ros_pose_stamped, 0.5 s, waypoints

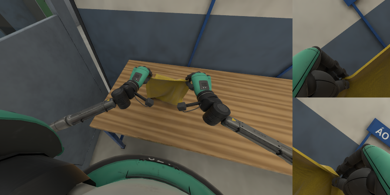R 491 -112 246, 72 15 -68, 66 14 74, 0, tips 19 41 125, 21 55 126, 4 50 127, -13 47 122, -28 49 109. L 490 88 242, 71 -18 -68, -66 17 -73, 0, tips 16 -42 125, 22 -54 127, 3 -48 126, -12 -47 121, -27 -49 110. Base. Head 12 50. Camera 93 16 586, 59 13 -79, 21 -98 -1
right_pose: {position: {x: 0.4914, y: -0.1117, z: 0.2461}, orientation: {x: 0.578, y: 0.710, z: 0.311, w: 0.256}}
right_gripper: {position: 0.0000}
right_thumb: {thumb_x: 0.0185, thumb_y: 0.0408, thumb_z: 0.1247}
right_index: {index_x: 0.0213, index_y: 0.0552, index_z: 0.1265}
right_middle: {middle_x: 0.0039, middle_y: 0.0495, middle_z: 0.1266}
right_ring: {ring_x: -0.0129, ring_y: 0.0472, ring_z: 0.1219}
right_little: {little_x: -0.0277, little_y: 0.0490, little_z: 0.1094}
left_pose: {position: {x: 0.4898, y: 0.0877, z: 0.2416}, orientation: {x: -0.563, y: 0.723, z: -0.315, w: 0.248}}
left_gripper: {position: 0.0000}
left_thumb: {thumb_x: 0.0163, thumb_y: -0.0420, thumb_z: 0.1248}
left_index: {index_x: 0.0221, index_y: -0.0542, index_z: 0.1267}
left_middle: {middle_x: 0.0025, middle_y: -0.0482, middle_z: 0.1261}
left_ring: {ring_x: -0.0122, ring_y: -0.0469, ring_z: 0.1212}
left_little: {little_x: -0.0272, little_y: -0.0489, little_z: 0.1095}
base: {forward: 0.0000, left: 0.0000, turn_left: 0.000}
head: {pan: 0.210, tilt: 0.874}

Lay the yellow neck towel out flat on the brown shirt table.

right_pose: {position: {x: 0.3580, y: -0.1164, z: 0.1084}, orientation: {x: 0.591, y: 0.728, z: 0.267, w: 0.221}}
right_thumb: {thumb_x: 0.0214, thumb_y: 0.0840, thumb_z: 0.0981}
right_index: {index_x: 0.0189, index_y: 0.0282, index_z: 0.1129}
right_middle: {middle_x: 0.0051, middle_y: 0.0346, middle_z: 0.1175}
right_ring: {ring_x: -0.0129, ring_y: 0.0471, ring_z: 0.1219}
right_little: {little_x: -0.0276, little_y: 0.0490, little_z: 0.1094}
left_pose: {position: {x: 0.3539, y: 0.0839, z: 0.1053}, orientation: {x: -0.576, y: 0.742, z: -0.271, w: 0.211}}
left_thumb: {thumb_x: 0.0211, thumb_y: -0.0845, thumb_z: 0.0986}
left_index: {index_x: 0.0183, index_y: -0.0273, index_z: 0.1130}
left_middle: {middle_x: 0.0057, middle_y: -0.0350, middle_z: 0.1184}
left_ring: {ring_x: -0.0122, ring_y: -0.0468, ring_z: 0.1211}
left_little: {little_x: -0.0270, little_y: -0.0497, little_z: 0.1095}
base: {forward: 0.0001, left: 0.0000, turn_left: 0.000}
